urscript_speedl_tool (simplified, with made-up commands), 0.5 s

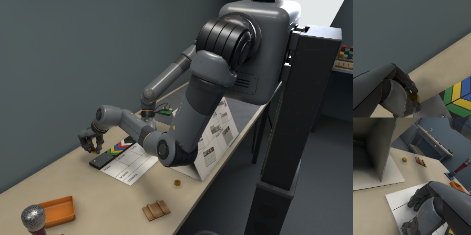R -86 691 957, 1 100 -1, 1 -1 -100, 34, tips 17 21 124, 26 71 125, 6 72 124, -13 40 66. L -313 646 866, 0 100 0, 91 0 -42, 15, tips 16 -28 124, 25 -61 125, 6 -60 124, -13 -41 57. Base. Camera 711, 2 49 87, 100 -4 0

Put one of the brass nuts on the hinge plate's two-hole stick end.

right: speedl(in_tool([0.000, 0.000, 0.000, 0.00, 0.00, 0.00]), a=5)
right: rq_move(167)
right: set_thumb([0.000, 0.000, 0.000])
right: set_index([0.000, 0.002, -0.001])
right: set_middle([0.000, 0.000, 0.000])
right: set_ring([0.000, 0.000, 0.000])
left: speedl(in_tool([0.046, 0.079, 0.021, -0.01, 0.00, -0.21]), a=5)
left: rq_move(253)
left: set_thumb([0.000, 0.000, 0.000])
left: set_index([0.000, 0.000, 0.000])
left: set_middle([0.000, 0.000, 0.000])
left: set_ring([0.000, 0.000, 0.000])
set_base([0.000, 0.000, 0.000])
